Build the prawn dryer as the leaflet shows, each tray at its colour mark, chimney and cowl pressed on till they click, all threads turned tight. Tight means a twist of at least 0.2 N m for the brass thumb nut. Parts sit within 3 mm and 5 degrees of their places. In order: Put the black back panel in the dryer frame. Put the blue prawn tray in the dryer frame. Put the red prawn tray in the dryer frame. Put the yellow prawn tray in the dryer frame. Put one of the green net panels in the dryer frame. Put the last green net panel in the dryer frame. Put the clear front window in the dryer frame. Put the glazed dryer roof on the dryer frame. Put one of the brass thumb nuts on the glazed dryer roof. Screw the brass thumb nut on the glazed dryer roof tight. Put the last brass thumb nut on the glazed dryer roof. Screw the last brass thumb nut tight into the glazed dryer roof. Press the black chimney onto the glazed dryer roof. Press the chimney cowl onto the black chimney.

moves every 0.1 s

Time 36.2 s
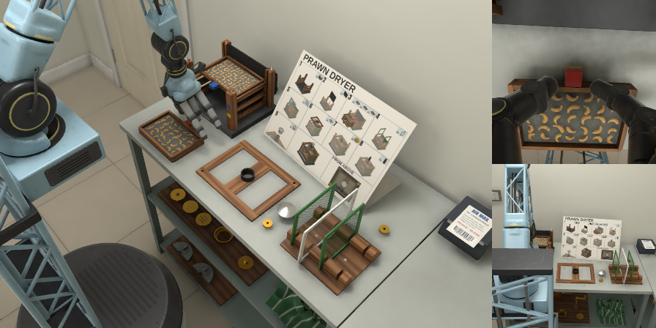C548 R452753533508599507567500426038t500469676i530625657m500529678r470625657e426571509

R501527501
R500518501
R499508500
hold
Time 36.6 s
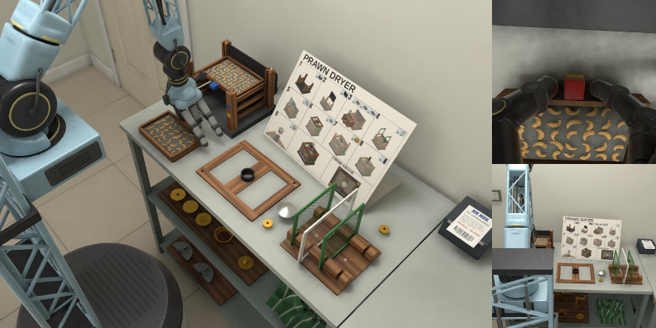C548 R452760533508599507568500426038t500469676i530625657m500529678r470625657e431577513

hold
Rt500503500m500498500
Rt500506500m500495500
Rt500510500m500491500
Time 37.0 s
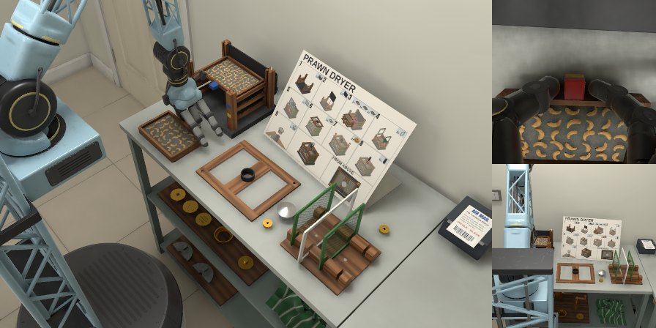C548 R452760533508599507568500426032t500472676i530625657m500527678r470625657e431577513

Rt500505500m500489500
Rt500505500m500495500
hold
Rt500512496i500496503m500484494r500498502
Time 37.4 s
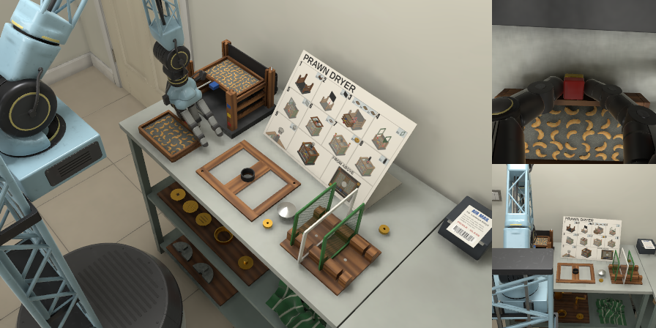C548 R452760533508599507568500426022t500476676i530625657m500521678r470625657e431577513

Rt500522491i500493506m500469485r500494505
Rt500527487i500493506m500461479r500490508
Rt500525488i500492506m500463480
Rt500526488i500492506m500462480r500492506
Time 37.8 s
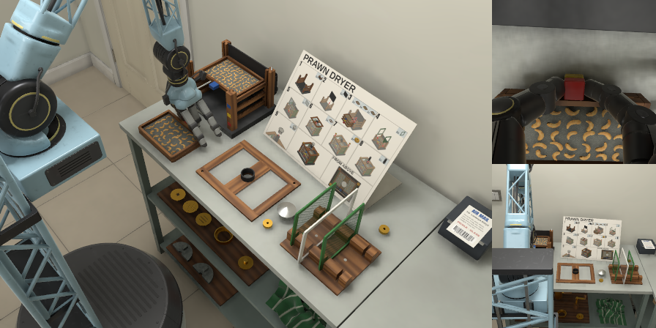C548 R452760533508599507568500426017t500479675i530616664m500519677r470616664e431577513

Ri500492506m500461479r500492505
Ri500492505r500492505
R500497500i500492505r500492505
R500490500i500492505r500492505
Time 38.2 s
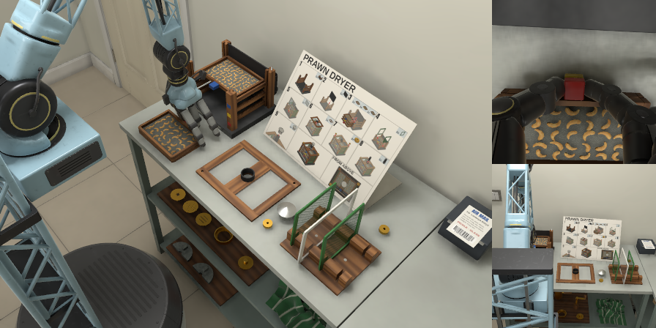C548 R452759533508599507568500426017t500479675i530606670m500519677r470607670e431577513

R498482500500498500500i500492505r500492505
R492476499500493500500i500492504r500492505
R485477499500487500500
R479486499499480501500
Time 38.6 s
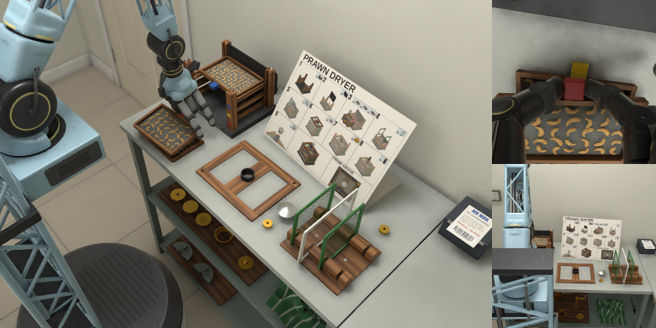C548 R448750533508599509576500436017t500479675i530597675m500519677r470605672e425570508

R478496499499476501500i500497501r500496502
R481501499499474501500
R485501499500474501500
R487500499500474501500r500495503
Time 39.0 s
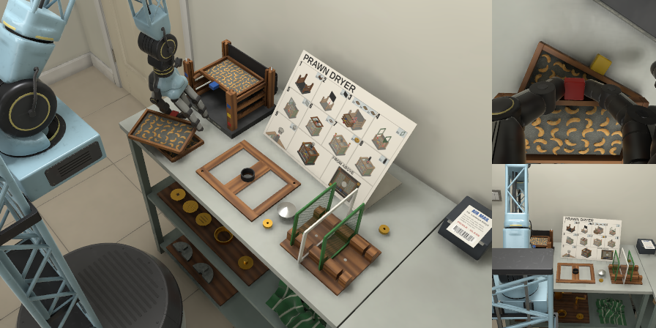C548 R440750533504599510595499468017t500479675i530595676m500519677r470605672e425568506

R489500499499474500500
R491500499499474500500
R492500499499474501500
R495500497499475501500
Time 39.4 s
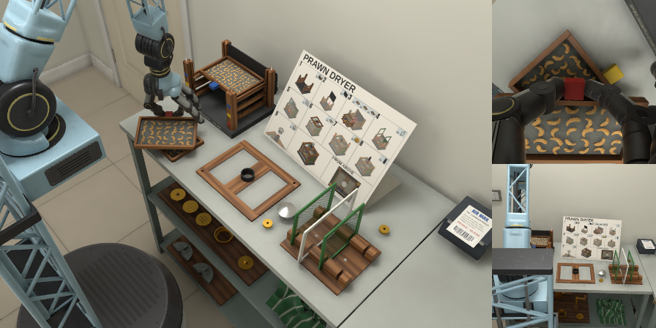C548 R436751532500600509600499506017t500479675i530595676m500519677r470605672e426568504

R497500497500475500500
R497500497500474500500
R498500496500474500500
R500500495499474500500e511502491
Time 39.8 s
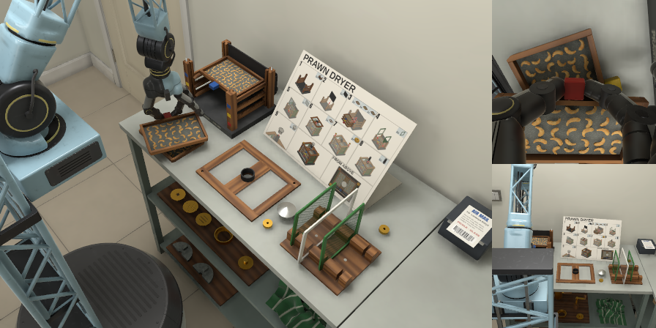C548 R435751531498600508591499542017t500479675i530595676m500519677r470605672e430569501

R500500495499475500500e511502490
R501500496499475500500e511502490
R501500495500474499500e510502490
R502500494500474499500e511501490
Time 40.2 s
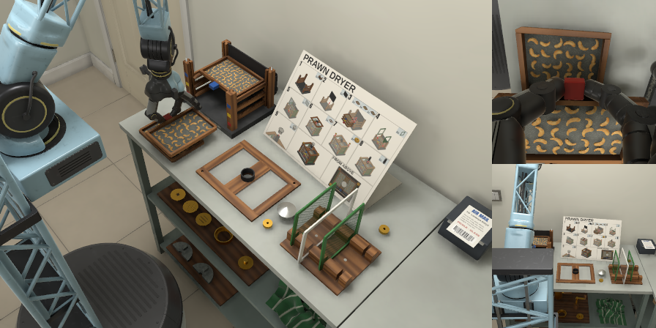C548 R435751529496600506569498573017t500479675i530595676m500519677r470605672e434569498

R501499495500474500500e511502490
R502499495499475500500e511502489
R502500495499475499500e511503489
R502500494500474499500e511503489
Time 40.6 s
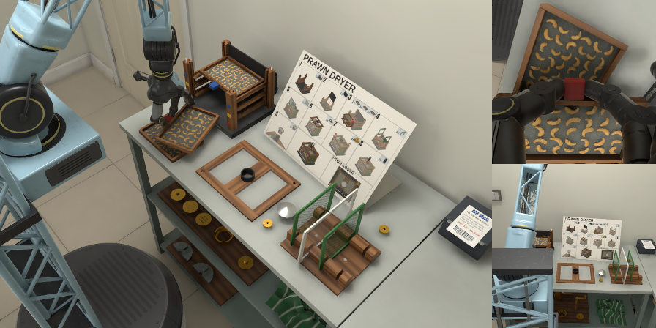C548 R436751526495600504537499593017t500479675i530595676m500519677r470605672e439570493

R502500494500474499500e510502489
R502500494500474499500e510503489
R502500495499475499500e510503490
R502499495499475499500e510503490
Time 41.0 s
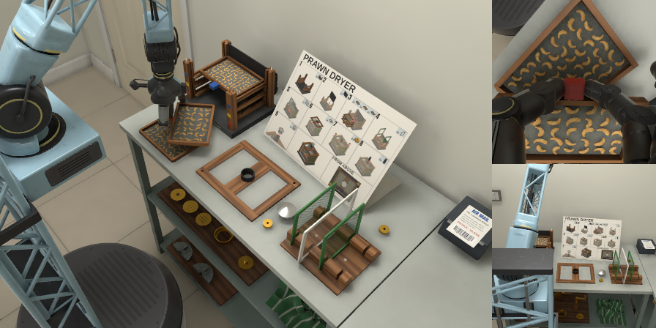C548 R437751524495600501501499600017t500479675i530595676m500519677r470605672e443571489

R502500495500474500500e509503490
R502500494500474500500e508503491
R502500494500474499500e508503491
R502499495500474499500e508503491
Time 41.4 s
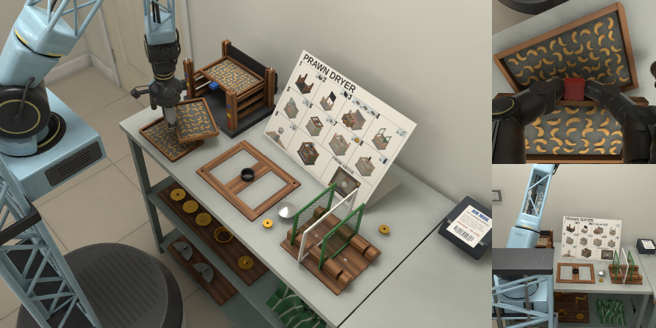C548 R437751522496600500468499595017t500479675i530595676m500519677r470605672e447573484

R502500495499475499500e507503492
R502500495499475499500e506503493
R502500495500477499500e505502494
R501499497500486499500e502500497
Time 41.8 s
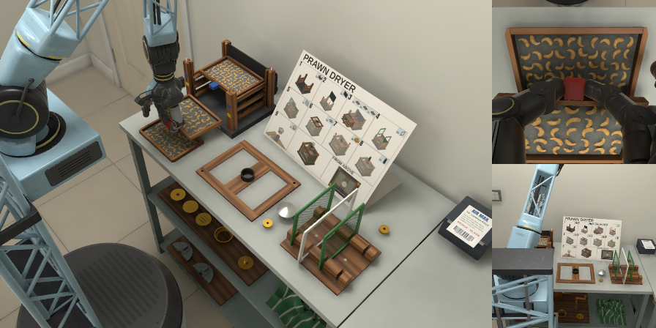C548 R438751520497600498436500577017t500479675i530595676m500519677r470605672e450574481

hold
R500500500500500500500
hold
hold
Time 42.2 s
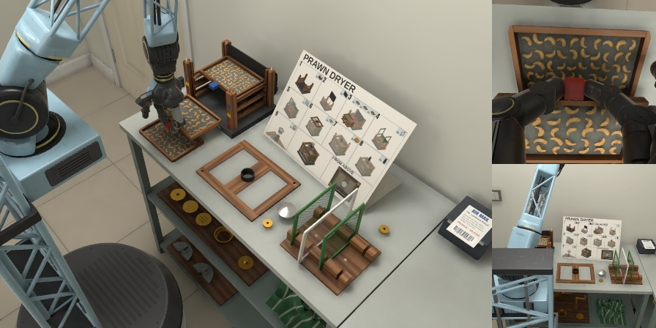C548 R438751519498600497433500574017t500479675i530595676m500519677r470605672e451574481

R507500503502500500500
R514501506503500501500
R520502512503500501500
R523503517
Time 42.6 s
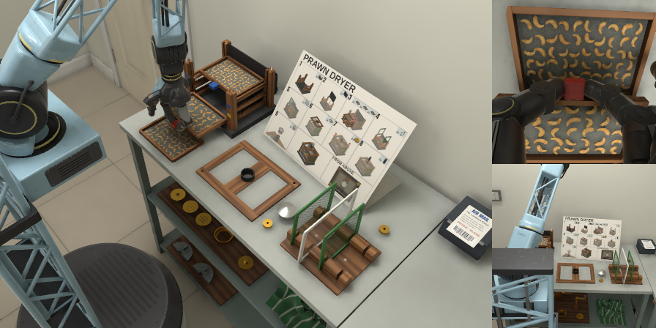C548 R444752523496600501433497574017t500479675i530595676m500519677r470605672e454576477

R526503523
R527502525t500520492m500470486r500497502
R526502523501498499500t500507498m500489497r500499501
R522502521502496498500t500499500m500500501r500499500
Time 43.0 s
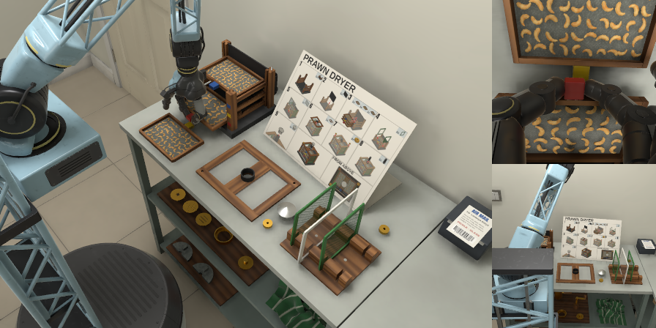C548 R455753533497600501431497573019t500478676i530595676m500520678r470605672e461582476

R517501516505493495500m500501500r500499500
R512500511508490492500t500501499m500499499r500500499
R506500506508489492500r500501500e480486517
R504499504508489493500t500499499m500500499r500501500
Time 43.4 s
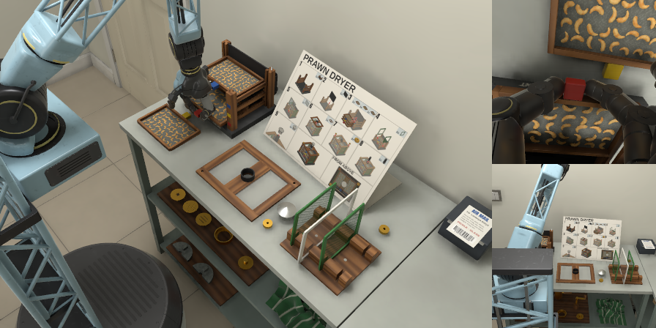C548 R460754537505599510422497563022t500477675i530595676m500522678r470606671e458580480

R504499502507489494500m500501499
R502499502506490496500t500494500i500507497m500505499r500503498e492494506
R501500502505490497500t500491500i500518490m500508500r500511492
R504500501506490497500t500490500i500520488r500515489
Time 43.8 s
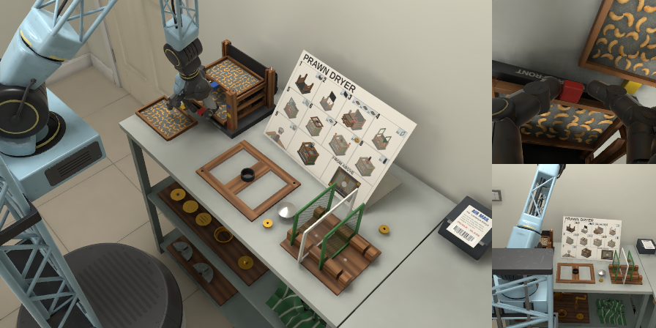C548 R460753538508598518414497552030t500472675i530602673m500526677r470609669e454578483

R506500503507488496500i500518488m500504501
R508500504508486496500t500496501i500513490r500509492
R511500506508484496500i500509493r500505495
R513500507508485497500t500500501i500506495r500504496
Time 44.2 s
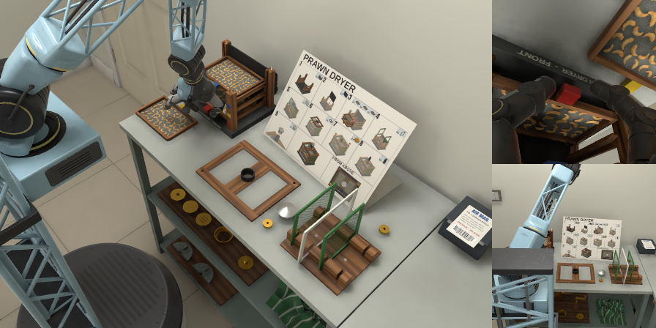C548 R464753540508595531405498531041t500466676i530622659m500530678r470622659e464583469

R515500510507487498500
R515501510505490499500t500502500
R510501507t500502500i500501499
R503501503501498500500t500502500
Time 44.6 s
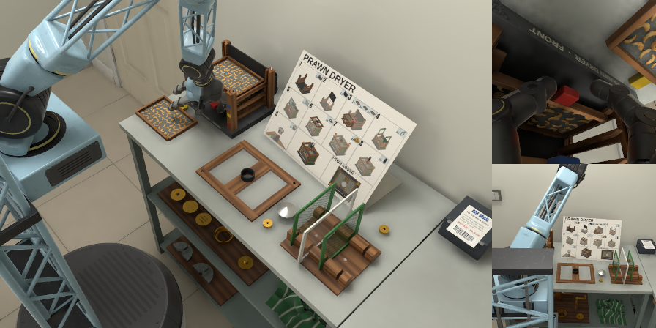C548 R469754543505593537402498520040t500467676i530624657m500530678r470624657e468587464

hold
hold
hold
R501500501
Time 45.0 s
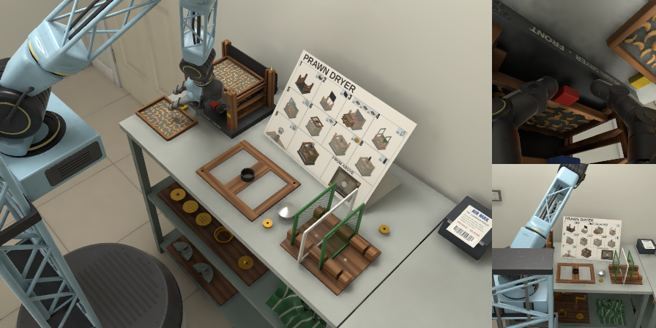C548 R469754544505593537402498519038t500468676i530624657m500530678r470624657e468587464

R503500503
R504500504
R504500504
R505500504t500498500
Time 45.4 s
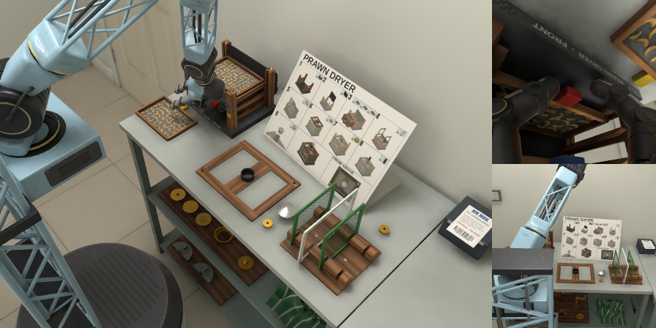C548 R470754545505593537402498520036t500471675i530624657m500530678r470624657e468587465

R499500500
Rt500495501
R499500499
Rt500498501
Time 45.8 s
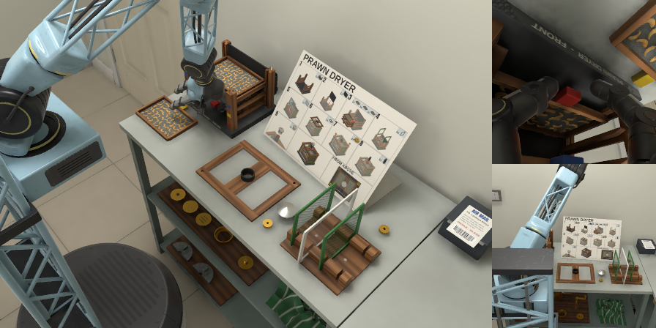C548 R470754544505593537402498519038t500469675i530624657m500530678r470624657e468587465

hold
hold
R489497488
R478495477m500499500
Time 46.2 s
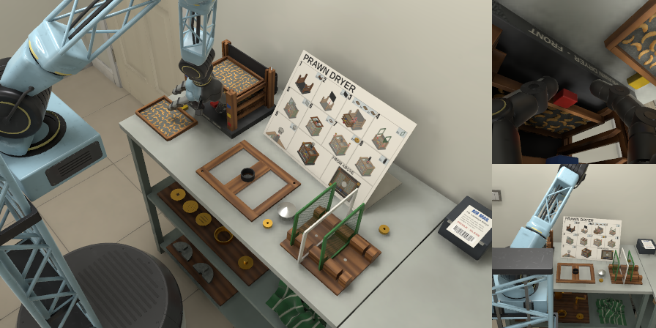C548 R467753542505593537402498519038t500468676i530624657m500530678r470624657e468587463

R479497480499501501500
R488500492497503502500t500501500
R493503502495503502500e489491523
R493502502495503502500e487490526
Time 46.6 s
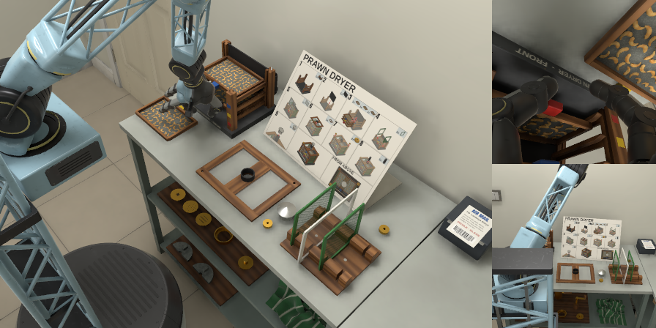C548 R462753538505594533403497523037t500469676i530624657m500529678r470624657e467585462

R494501500495503502500e486489527
R494501501495503502500e484489529
R493501502495503502500
R493502501495504502500
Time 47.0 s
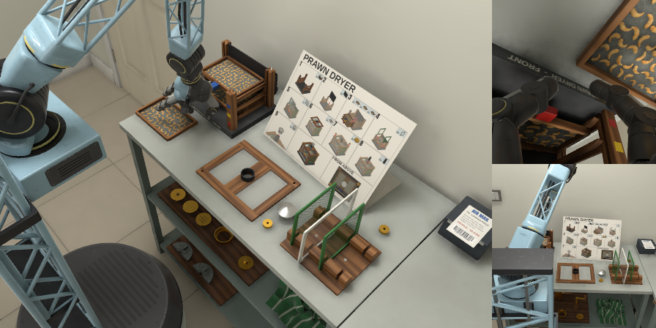C548 R460754538503596527404496527037t500469676i530624657m500529678r470624657e461581472

R492503500495504503500e476488538
R493502501495503502500e472488541
R494500505496505501500e478492532
R491499509495508501500e492499515
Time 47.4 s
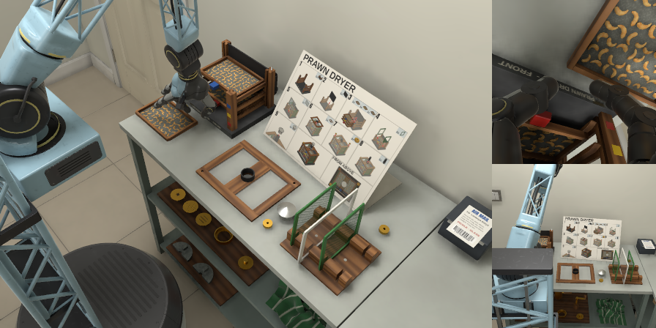C548 R456754540502598521406495534037t500469676i530624657m500529678r470624657e452577486

R489499510494510501500e503505503
R488499511494511501500e508507499
R488499512494511501500e508508501
R488499512494510501500e505508505
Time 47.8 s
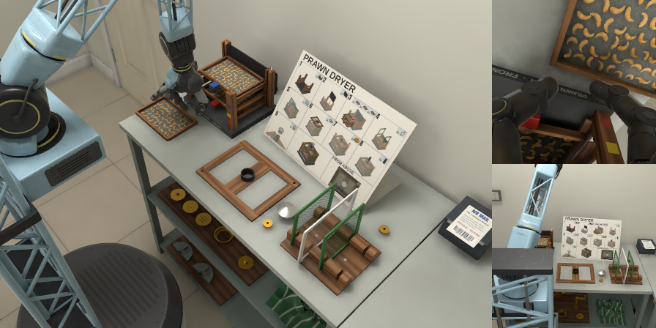C548 R452754544503599513412497547037t500469676i530624657m500529678r470624657e454580487

R488498514496512500500e495502514
R486494521500515498500e479493526
R485492527502517496500e466487535
R484491528503517496500
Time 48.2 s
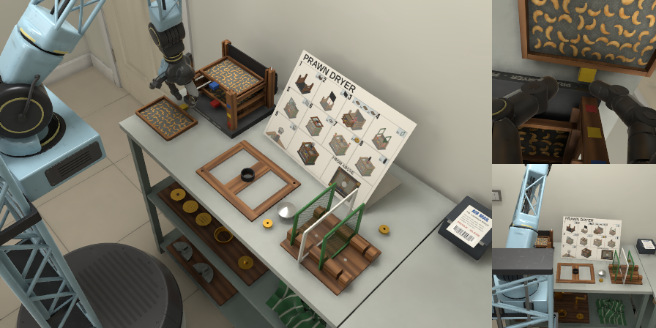C548 R446751553509599510425500567037t500469676i530624657m500529678r470624657e446578497

R489493520503513497500
R495496509
R500499501500501499500
hold
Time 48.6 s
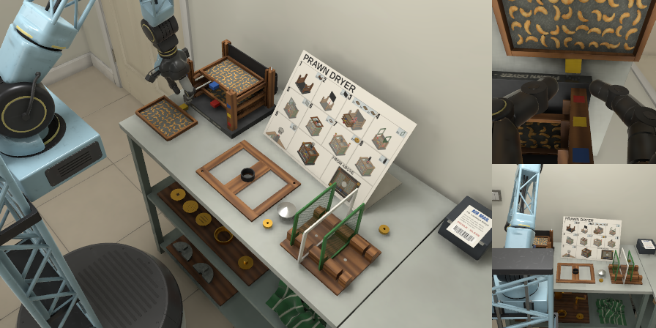C548 R444750557512599511431500573037t500469676i530624657m500529678r470624657e439576503

R500500500
hold
R500507499
R500517499
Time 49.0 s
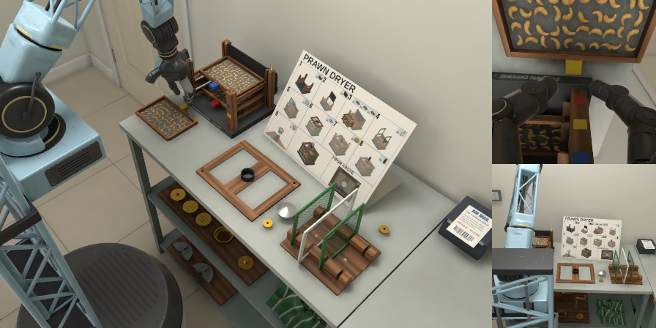C548 R444752557512599511431500573037t500469676i530624657m500529678r470624657e439576504

R500523499
R501524499
R501517499500500500500
hold
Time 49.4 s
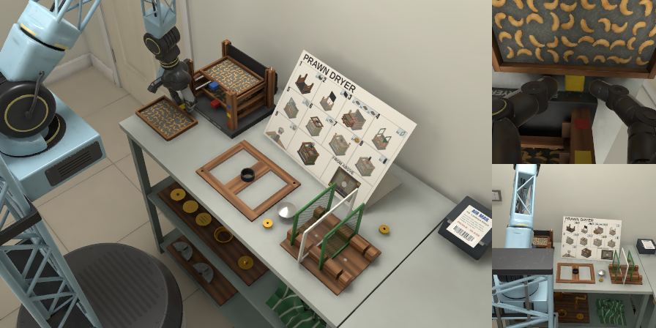C548 R444760557512599511431500573037t500469676i530624657m500529678r470624657e440582511

hold
hold
hold
R500501500
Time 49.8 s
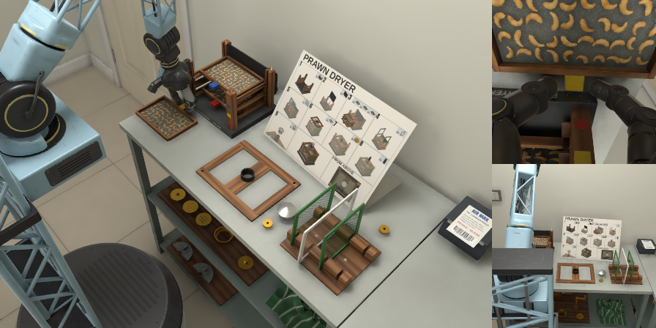C548 R444760557512599511431500573037t500469676i530624657m500529678r470624657e440582511

R500503500
R500504500
R500504500
R500500500
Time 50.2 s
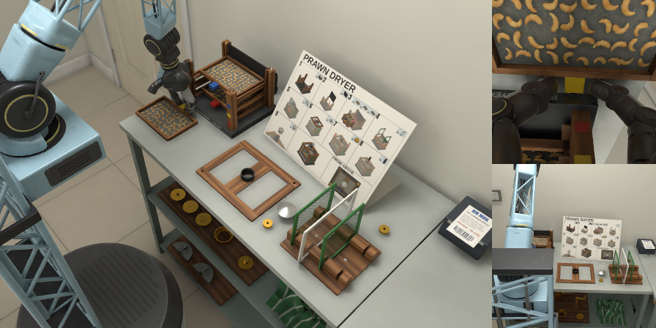C548 R444761557512599511431500573037t500469676i530624657m500529678r470624657e441583512

hold
Rt500499500
hold
hold
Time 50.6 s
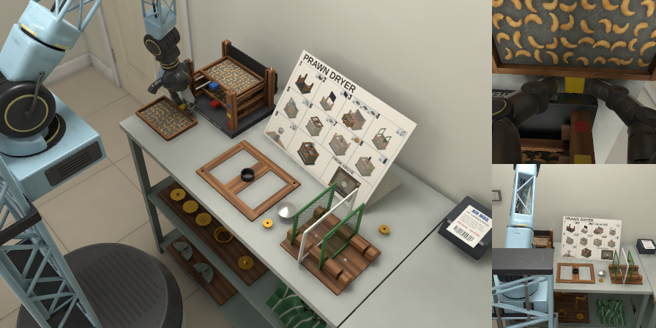C548 R444761557512599511431500573037t500469676i530624657m500529678r470624657e440583512

hold
R500501500t500501500m500498500
Rt500505500m500495500
R500502500t500508500m500492500
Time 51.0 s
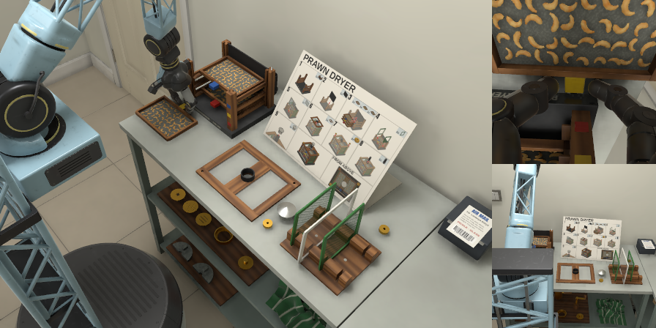C548 R444761557512599511431500573033t500470676i530624657m500526678r470624657e440583512

Rt500511500m500489500
Rt500510497i500497502m500486495r500498502
Rt500521492i500494505m500471487r500495504
Rt500528487i500492506m500461479r500493506
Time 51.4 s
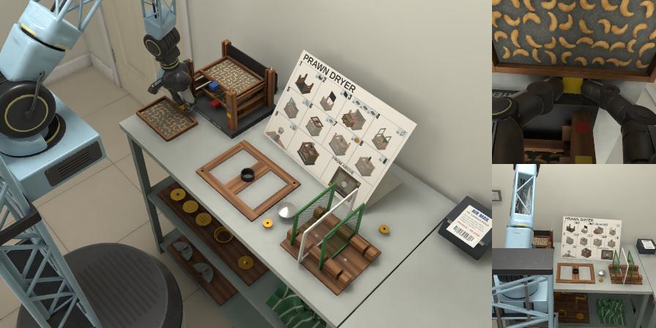C548 R444761556512599511431501573018t500477675i530621660m500518677r470621659e440583512

Ri500492506m500464481r500492506
Ri500492506r500492506
Rt500526489i500492505r500492506
Ri500492505r500492505
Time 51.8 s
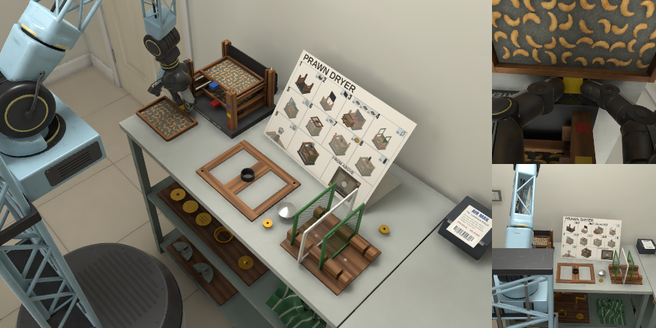C548 R444761556512599511431501573017t500477675i530611667m500517676r470612666e440584512

Ri500492505r500492505
R499499501i500493504r500492505
R499493501i500494504r500492505
R499484500t500524490i500493504m500467483r500492504
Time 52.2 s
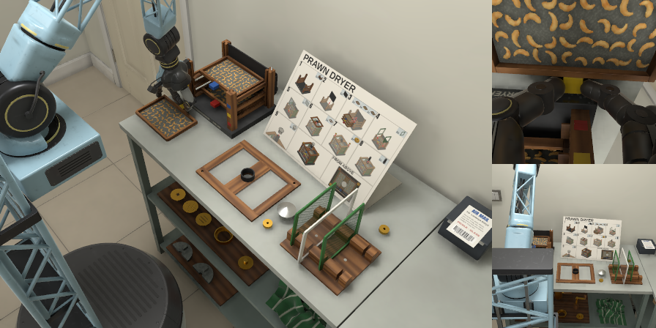C548 R444760557512599511431500573017t500477675i530603671m500518677r470603672e440583512

R492476499500503500500t500518493i500493504m500474488r500491504
R481474498500507501500t500517494i500492504m500477490r500491504
R465481497500513501500t500520493m500473488r500495503
R454490495499518501500t500524490m500468484
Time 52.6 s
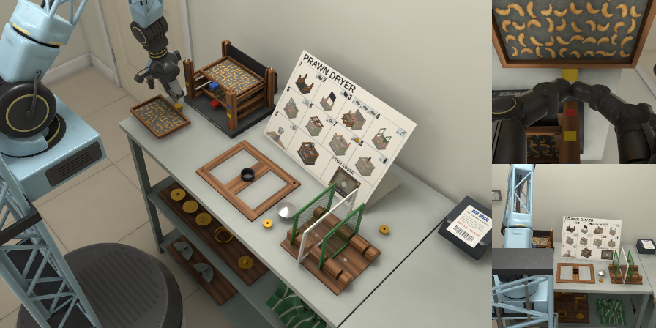C548 R437751556512599510439499579000t500485673i530598674m500505672r470594676e432574508

R455495492499522501500t500519492i500496502m500477488
R464496488499525501500t500494504i500524486m500513507r500530481e476492509
R477496486500522501500e485494503
R489498492
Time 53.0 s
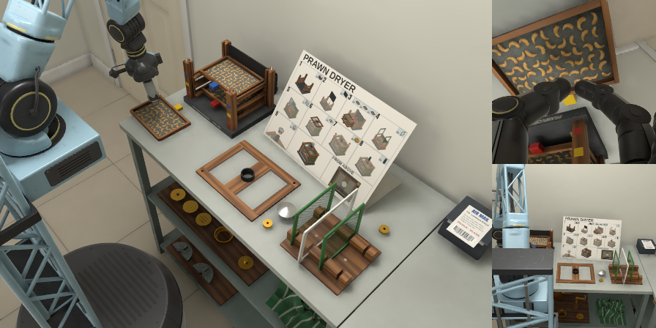C548 R421749551514599506469499595007t500483675i530617664m500513677r470619662e421571512

R498500498499503500500i500509492r500509492
Ri500506495r500503497
hold
hold
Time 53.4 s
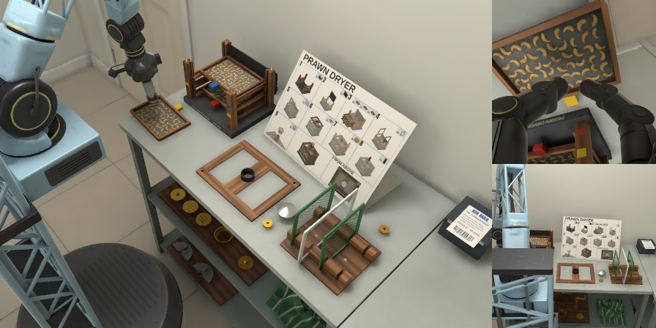C548 R421749551514599504470500595013t500481676i530622660m500517678r470624657e421571512

R509500502500495500500t500497500i500504496m500503500
R522501506499487501500t500493500m500507500
R533502509499481502500t500490500m500510500
R536503509499479503500t500490500i500504496m500510500
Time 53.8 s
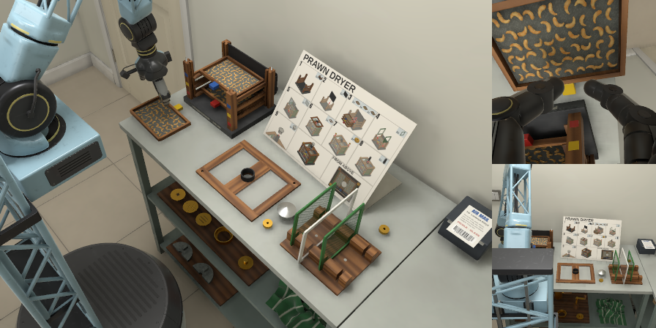C548 R428749553512599505455501590023t500476676i530621660m500522678r470624657e428573509

R536502510499478502500
R529501508500482502500
R515501504
hold
